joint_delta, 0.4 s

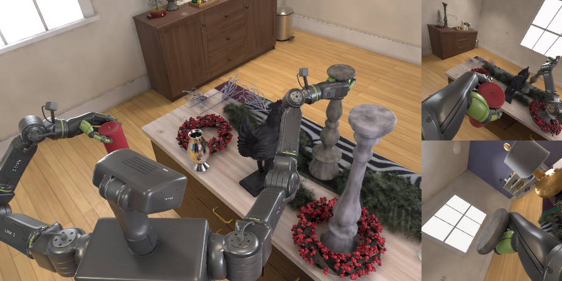R joints 73 22 -5 53 121 61 -35, 688 -578 495, 86 -51 9, -51 -86 -1, 0, tips 15 46 122, 22 50 125, 5 50 123, -12 47 122, -27 47 108. L joints 82 73 -37 116 -68 68 -113, 400 192 481, -4 -82 -57, -100 5 0, 63, tips 15 -15 125, 21 -91 125, 4 -94 125, -13 -94 121, -27 -89 109. Torso joints 423. Camera -369 -258 1110, 75 13 -65, 9 -99 -10

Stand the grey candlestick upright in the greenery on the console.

R480501508495498497509500t507524488i496477488m500495497r500500500l501499500 L501500501499501502499486t504463489i500519500m500513500r500506500l500500500
